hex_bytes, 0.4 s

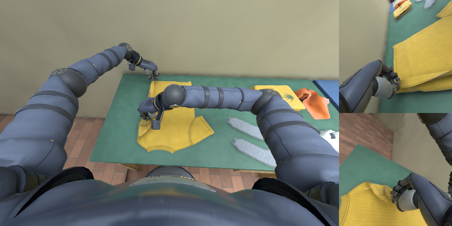R -94 461 256, -3 100 1, -93 -4 36, 0, tips 16 46 121, 21 58 125, 4 54 123, -12 52 121, -27 53 109. L -108 505 572, 4 100 1, -97 4 -24, 0, tips 17 -45 121, 21 -59 125, 4 -56 123, -12 -54 122, -28 -55 109. Base. Head 3 58. Camera 1370, 0 85 53, 100 0 0

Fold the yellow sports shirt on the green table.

7445A588C800800800FFF800800800800800800800800800800800800800800800847724856800800800FFF800800800800800800800800800800800800800800800800800800800800
